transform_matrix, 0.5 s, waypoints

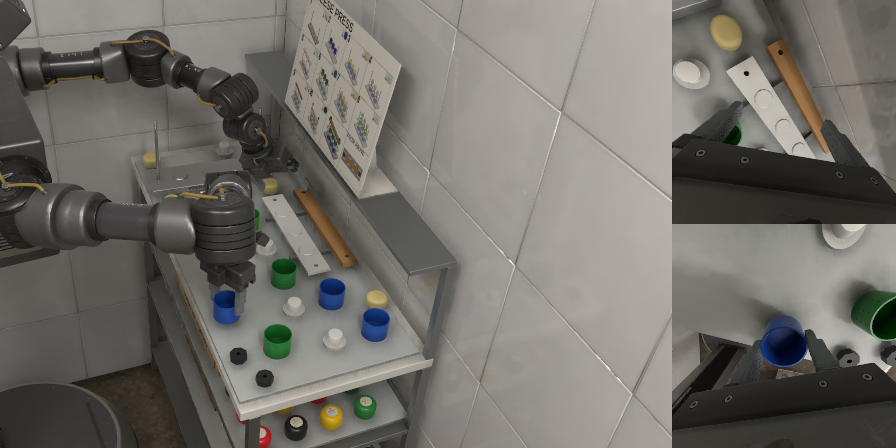R 428 -320 60, 0 0 -100, 43 -90 0, 57. L 675 -62 131, 49 -1 -87, 59 -73 35, 110. Base. Camera -50 -1458 1219, 43 67 -60, 88 -47 9
right matrix: 0.902 0.432 -0.003 0.428 0.432 -0.902 0.001 -0.320 -0.002 -0.002 -1.000 0.060; gripper: 0.057
left matrix: 0.638 0.593 0.491 0.675 0.686 -0.728 -0.013 -0.062 0.350 0.345 -0.871 0.131; gripper: 0.110
base: 0.000 0.000 0.000

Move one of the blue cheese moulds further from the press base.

right matrix: 0.902 0.432 -0.003 0.428 0.432 -0.902 0.001 -0.319 -0.002 -0.002 -1.000 0.050; gripper: 0.053
left matrix: 0.638 0.592 0.492 0.675 0.686 -0.728 -0.013 -0.062 0.350 0.346 -0.871 0.131
